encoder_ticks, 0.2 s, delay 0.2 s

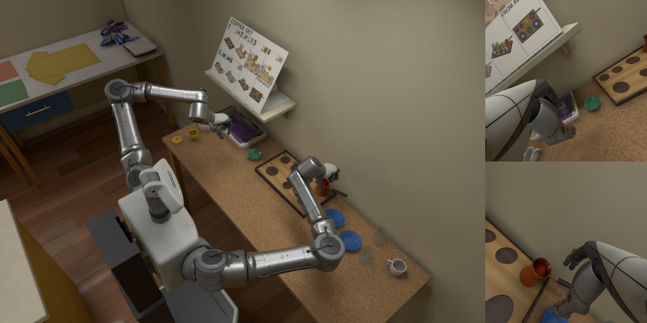R joints 76 46 -68 101 44 -81 67, 759 -134 150, 11 -14 -98, 99 6 11, 76, tips 11 5 134, 26 97 136, 7 97 135, -11 44 71. L joints 127 95 -121 119 -103 53 -123, 552 346 213, 8 1 -100, -99 -9 -8, 13, tips 15 -30 134, 16 -72 136, 7 -47 80, -11 -44 72. Torso joints 651. Base. Camera -116 -690 1360, 40 54 -74, 79 -61 -1
2918,2574,1275,3195,2551,1131,2806,76,11,5,134,26,97,136,7,97,135,-11,44,71,3491,3129,672,3398,881,2648,654,13,15,-30,134,16,-72,136,7,-47,80,-11,-44,72,651,0,0,2048

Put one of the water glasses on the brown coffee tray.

2887,2687,1312,3249,2633,1258,2613,77,11,5,134,25,97,136,7,97,135,-11,44,71,3491,3128,672,3397,881,2647,654,13,15,-29,134,16,-71,135,7,-47,80,-11,-43,71,651,0,0,2048
